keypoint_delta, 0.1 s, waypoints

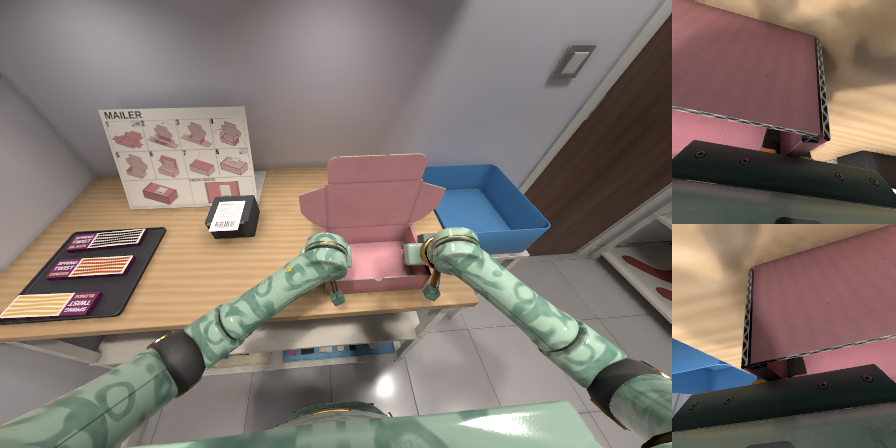R 209 518 347, -4 84 54, -100 -1 -6, 10. L -26 519 334, -4 84 53, -100 0 -7, 9. Base. Head -5 49. Camera 544, 0 75 66, 100 0 0

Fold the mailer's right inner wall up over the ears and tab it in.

R501498501510501501490501500 L501499501490500500511500501 B500500500 E501500
